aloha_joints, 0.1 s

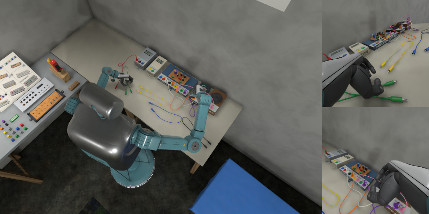R joints 39 57 -11 97 79 -75 25, 521 -347 263, -1 50 -87, 100 1 0, 10, tips 18 29 107, 18 65 108, 7 44 74. L joints 26 13 2 87 52 -86 -20, 494 188 58, -22 -38 -90, -85 52 -2, 9, tips 17 -30 107, 18 -64 108, 7 -43 74. Torso joints 375. Base. Camera -206 -509 1527, 38 22 -90, 44 -90 -3
[0.452, 0.230, 0.031, 1.517, 0.900, -1.502, -0.350, 0.09, 0.017, -0.030, 0.107, 0.018, -0.064, 0.108, 0.007, -0.043, 0.074, 0.688, 0.991, -0.187, 1.688, 1.371, -1.316, 0.431, 0.10, 0.018, 0.029, 0.107, 0.018, 0.065, 0.108, 0.007, 0.044, 0.074, 0.375, 0.000, 0.000, 0.000]

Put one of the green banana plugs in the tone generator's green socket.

[0.426, 0.227, 0.021, 1.429, 0.946, -1.448, -0.380, 0.10, 0.018, -0.030, 0.107, 0.017, -0.065, 0.107, 0.007, -0.043, 0.074, 0.686, 0.991, -0.186, 1.687, 1.371, -1.314, 0.430, 0.10, 0.018, 0.030, 0.107, 0.017, 0.065, 0.108, 0.007, 0.044, 0.074, 0.376, 0.000, 0.000, 0.000]
